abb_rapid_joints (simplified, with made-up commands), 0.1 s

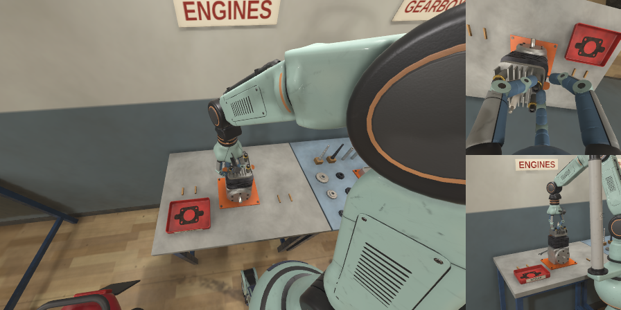R joints -24 10 112 -3 53 -44, 383 167 264, 0 0 -100, 35 94 0, 24, tips 0 -20 146, 19 8 148, -18 5 147. Torso joints 296. Base. Head -8 50. Camera 47 198 744, 64 -9 -77, -14 -99 0
MoveAbsJ [-23.8,9.6,111.7,-3.2,52.8,-43.8], v10, fine, tool0;
g_MoveTo 23.8;
Set_thumb [0.0,-20.0,146.2];
Set_index [19.4,8.0,147.8];
Set_middle [-18.0,5.1,147.1];
Set_torso [295.9];
Set_base [0.0,0.0,0.0];
Set_head [-8.0,49.9];

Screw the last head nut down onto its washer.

MoveAbsJ [-20.7,8.0,113.8,-2.5,52.2,-47.1], v150, fine, tool0;
g_MoveTo 22.4;
Set_thumb [0.0,-17.2,145.1];
Set_index [19.1,8.1,147.8];
Set_middle [-17.9,5.0,147.1];
Set_base [-0.2,0.2,0.0];
